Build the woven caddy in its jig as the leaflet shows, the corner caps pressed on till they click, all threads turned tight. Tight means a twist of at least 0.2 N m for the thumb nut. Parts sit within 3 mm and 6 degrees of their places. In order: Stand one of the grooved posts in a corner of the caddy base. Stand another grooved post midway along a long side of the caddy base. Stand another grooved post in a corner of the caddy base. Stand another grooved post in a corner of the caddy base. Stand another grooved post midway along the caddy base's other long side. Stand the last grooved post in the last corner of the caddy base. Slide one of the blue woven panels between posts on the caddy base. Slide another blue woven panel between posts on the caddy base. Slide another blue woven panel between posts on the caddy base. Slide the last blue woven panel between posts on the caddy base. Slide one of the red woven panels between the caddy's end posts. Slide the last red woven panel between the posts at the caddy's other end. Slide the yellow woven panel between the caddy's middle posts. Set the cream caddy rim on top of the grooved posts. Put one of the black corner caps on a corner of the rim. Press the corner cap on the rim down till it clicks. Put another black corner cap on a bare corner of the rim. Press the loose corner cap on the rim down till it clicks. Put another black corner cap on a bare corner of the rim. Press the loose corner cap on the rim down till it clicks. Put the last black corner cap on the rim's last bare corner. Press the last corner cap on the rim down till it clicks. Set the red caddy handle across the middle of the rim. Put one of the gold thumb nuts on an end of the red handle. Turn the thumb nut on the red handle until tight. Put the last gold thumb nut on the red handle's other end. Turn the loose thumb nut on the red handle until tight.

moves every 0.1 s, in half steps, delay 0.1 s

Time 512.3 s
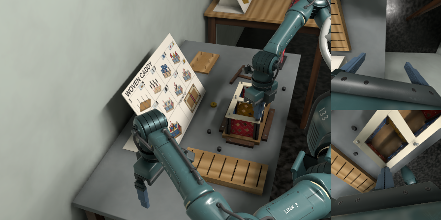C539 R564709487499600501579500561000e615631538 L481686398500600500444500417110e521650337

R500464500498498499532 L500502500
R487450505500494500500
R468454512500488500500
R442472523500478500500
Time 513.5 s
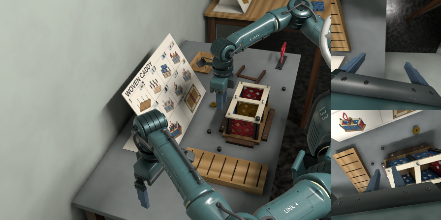C539 R533704499501600500542500591032e600639533 L481687398500600500444500417110e521650337

R468580514500464500500
R476578511500470500500
R480566506499476502500
R488550503501484503500
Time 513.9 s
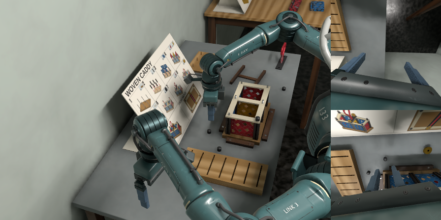C539 R526719502501600500518500598032e593650532 L481687398500600500444500417110e521650337

R492538503502492501500
R497526501500496500500
R500516500
R500508500
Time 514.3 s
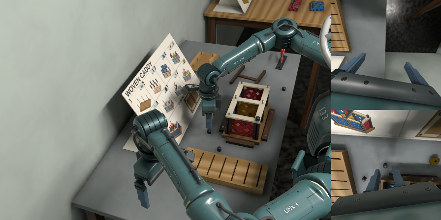C539 R524728502501600500510500600032e591655531 L481687398500600500444500417110e521650337

R500504500
hold
hold
hold
R503516499
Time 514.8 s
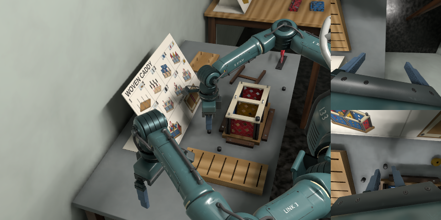C539 R524729502501600500509500600032e591655531 L481687398500600500444500417110e521650337

R503530497
R503538497
R501532498
R500524500
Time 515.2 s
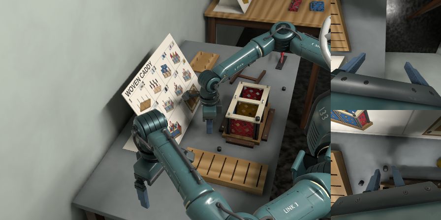C539 R525735502501600500509500600032e590658531 L481687398500600500444500417110e521650337

R500516500
hold
R500502500
R500500500502500501468
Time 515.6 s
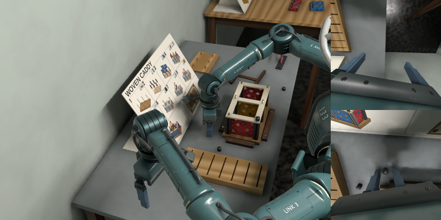C539 R525738502501600500509500600032e590660531 L481687398500600500444500417110e521650337

hold
hold
R500500500
hold
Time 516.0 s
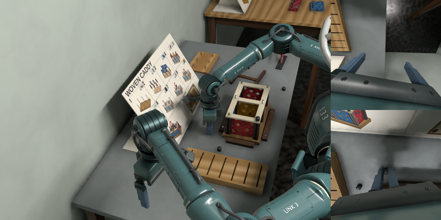C539 R525738502500600500509500600014e590660531 L481687398500600500444500417110e521650337

hold
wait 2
R500478500
R501454503
R510430517499498502500e521456511
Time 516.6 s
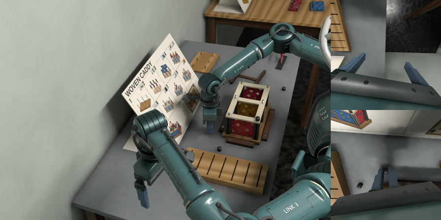C539 R525735502500600501509499600014e590659531 L481687398500600500444500417110e521650337

R521420533498494499500
R531416553498492499500
R538420562500490500500
R541422570500488500500
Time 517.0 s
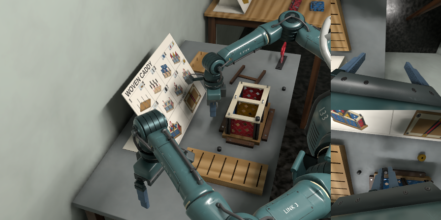C539 R529719510500600500505500600014e597650535 L481687398500600500444500417110e521650337

R543424571501488498500
R549430572501488498500
R558442573501488498500
R571462572500488500500
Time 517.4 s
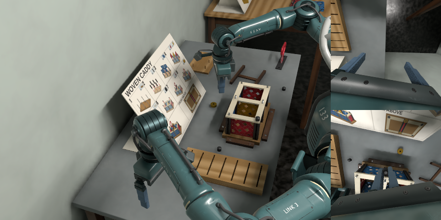C539 R541702527500600500495500600014e614644544 L481687398500600500444500417110e521650337

R579480569500490500500
R577496560501490498500e580504526
R566504548501492498500e568504519
R548512534501494498500
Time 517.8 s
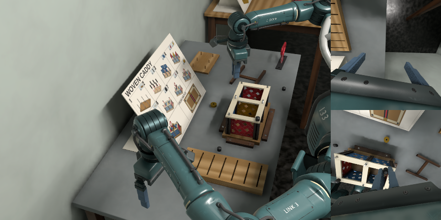C539 R555700538500600500489500599014e627644549 L481687398500600500444500417110e521650337

R532516523500496500500
R517518512
R505516504
R500510500
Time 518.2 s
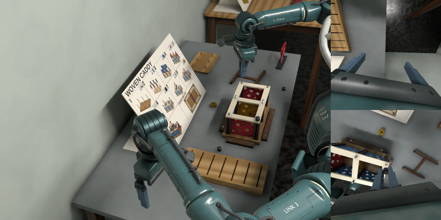C539 R561703542500600500486500599014e635646551 L481687398500600500444500417110e521650337

R500506500
hold
hold
hold
R501512498501500498500
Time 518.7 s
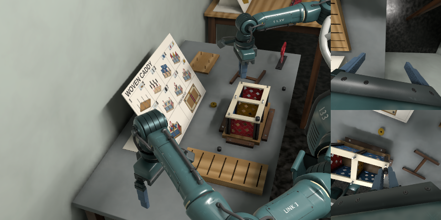C539 R561704542500600500486500599014e635647551 L481687398500600500444500417110e521650337

R502524501
R502528501
R500520500
R500512500
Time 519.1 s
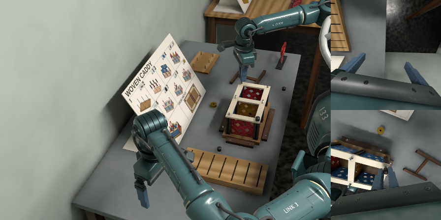C539 R561709542501600500486500599014e635649552 L481687398500600500444500417110e521650337

R500508500
R500506500
R500504500
R500506500
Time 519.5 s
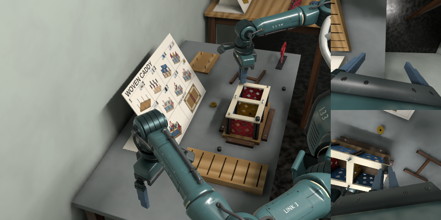C539 R561710542501600500486500599014e635649552 L481687398500600500444500417110e521650337

R500508500
R500510500
R500508500
hold
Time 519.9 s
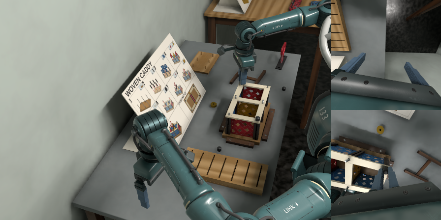C539 R561712542501600500486500599014e635650552 L481687398500600500444500417110e521650337

hold
R500502500500500500510
R500502500500500500509
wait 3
R500502500
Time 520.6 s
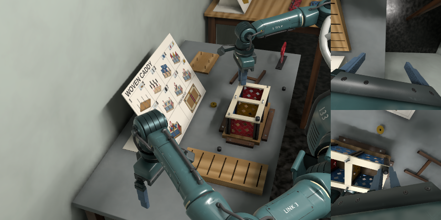C539 R561712542501600501486500599023e635650552 L481687398500600500444500417110e521650337

R500498500
R500490500
R500482500499500502500
R500476500
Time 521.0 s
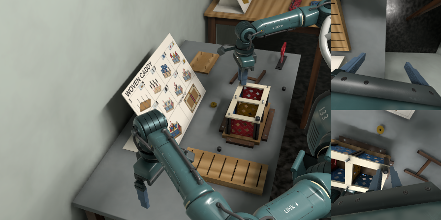C539 R561711542501600501486500599023e635650552 L481687398500600500444500417110e521650337

R500478500
R500486500
R500496500
hold
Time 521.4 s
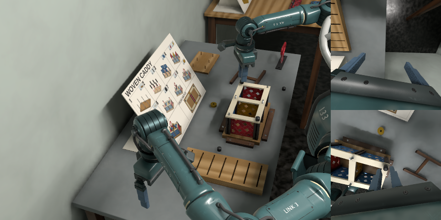C539 R561707542500600500486500599023e635649552 L481687398500600500444500417110e521650337

R500500500500500500477
hold
hold
hold
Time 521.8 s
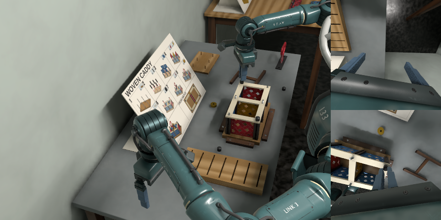C539 R561707542500600500486500599006e635649552 L481687398500600500444500417110e521650337

hold
hold
R500502500
R500508500
R500514500
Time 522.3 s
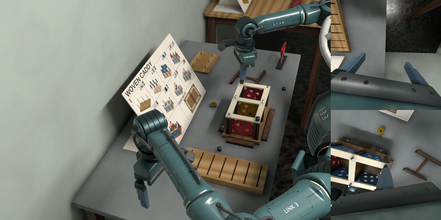C539 R561707542500600500486500599000e635649552 L481687398500600500444500417110e521650337

R500518500
R500520500
R500528500
R500532500
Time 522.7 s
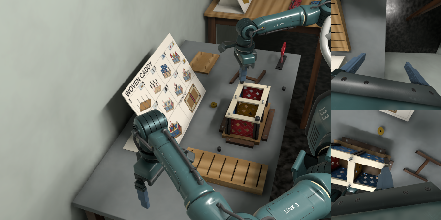C539 R561709542500600501487499599000e635649552 L481687398500600500444500417110e521650337

R500534500
hold
hold
R500510500
R499486497497500497532e498484495
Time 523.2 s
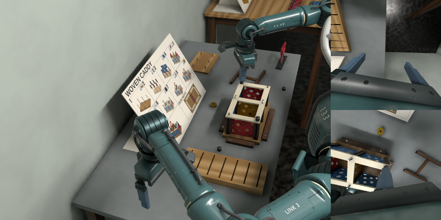C539 R561709542499600501487499599000e635650552 L481687398500600500444500417110e521650337

R493450486498496499500e493472491
R485418465500490500500
R471426437500480500500
R459452414500474500500
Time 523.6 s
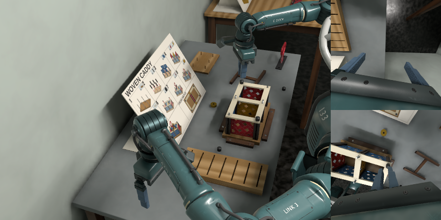C539 R559698538500600500482500598022e631643549 L481687398500600500444500417110e521650337

R454476401500470500500
R451488396500470500500
R450496393500470500500e426480464
R450502395500470500500e424482458
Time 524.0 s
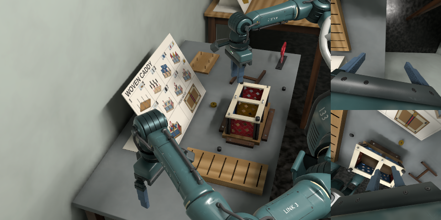C539 R550693520500600500464500593032e621640545 L481687398500600500444500417110e521650337

R451510398499470502500
R453524399497468501500
R457546407500468500500
R462566418500466500500
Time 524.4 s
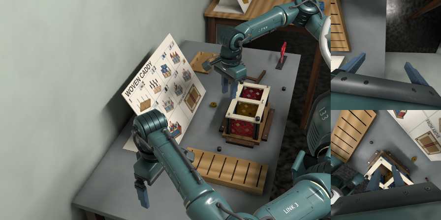C539 R540695498500600500444500583032e605638536 L481687398500600500444500417110e521650337

R469586436499468502500
R474596449499470502500
R480594461499474502500
R484582467500476500500e466538479
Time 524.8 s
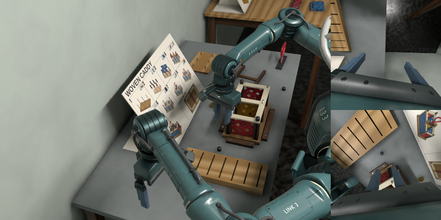C539 R533712484500600500427500568032e592646529 L481687398500600500444500417110e521650337

R490564478500484500500e477526483
R492548488500492500500
R497532497499496502500
R499522497
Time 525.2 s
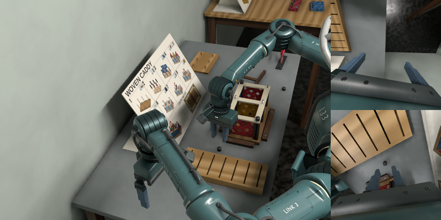C539 R531726479501600501419500559032e587653526 L481687398500600500444500417110e521650337

R500512500
R500504500
hold
hold
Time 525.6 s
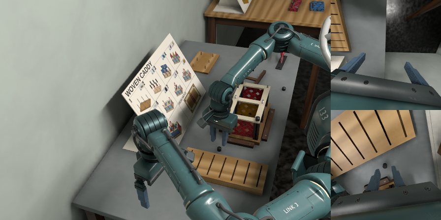C539 R531729479500600500418500558032e586655526 L481687398500600500444500417110e521650337

R500500500
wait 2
R501516498
R503532497
R503538497
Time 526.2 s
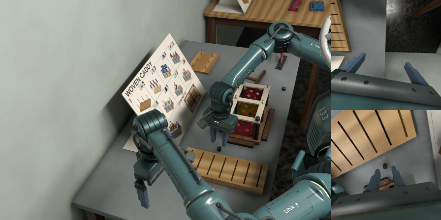C539 R531731478500600500418500558032e586655526 L481687398500600500444500417110e521650337

R503532499
R500524500
R500516500
R500508500
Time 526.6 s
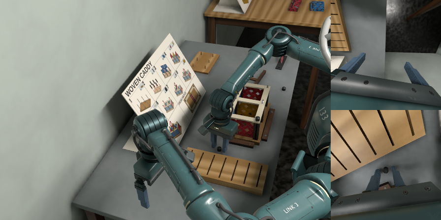C539 R531737478500600500418500558032e585659526 L481687398500600500444500417110e521650337

hold
hold
R500500500501500498468
hold
hold
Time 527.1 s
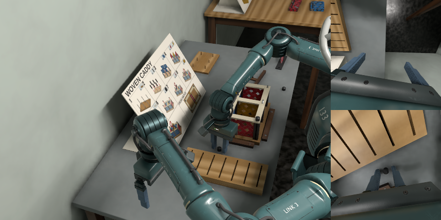C539 R531738478500600500418500558026e585659525 L481687398500600500444500417110e521650337

hold
hold
hold
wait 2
R500478500
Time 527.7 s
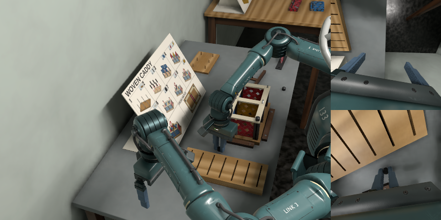C539 R531738478501600501418500558014e585659525 L481687398500600500444500417110e521650337

R500454500500502500500
R502424496499506502500
R505406493500510500500
R509394495500516500500
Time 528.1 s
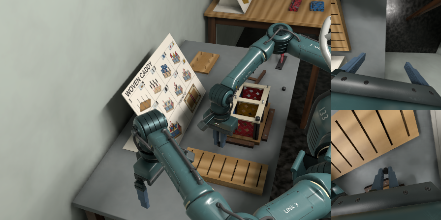C539 R531726478500600500420500560014e587652526 L481687398500600500444500417110e521650337

R515396506501520498500
R526416535501524498500
R536438563499524497500e555464539
R535460574498520499500e560476543
